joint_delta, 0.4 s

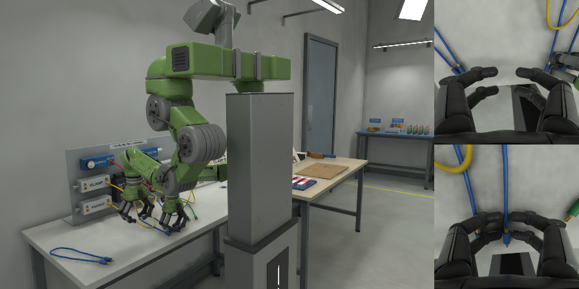R joints -32 -42 81 48 33 -104 161, 354 -23 -1, 0 0 -100, -10 -100 0, 9, tips 19 -12 131, 18 13 130, -18 16 131, -18 -16 131. L joints -9 -61 96 64 43 -123 136, 364 153 102, 0 0 -100, -10 -100 0, 26, tips 18 21 131, 18 -21 131, -18 -21 131, -18 21 131. Torso joints 802. Base. Camera -601 779 578, 64 -75 -16, -76 -65 -2

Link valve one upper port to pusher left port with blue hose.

R501500500500499501499492t500506500i500493500m500500500r500499499 Li500500500m500500500r500500500 B500500500
